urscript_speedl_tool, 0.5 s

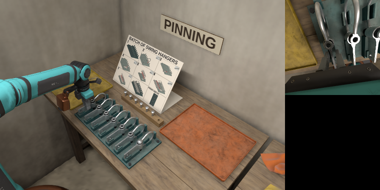R -292 842 869, 0 100 -1, 69 0 -73, 20. Base. Camera 900, 0 66 75, 100 0 0

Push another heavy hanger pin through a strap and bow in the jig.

speedl(in_tool([0.008, 0.010, -0.062, 0.00, 0.00, 0.00]), a=5)
rq_move(208)
set_base([0.000, 0.000, 0.000])
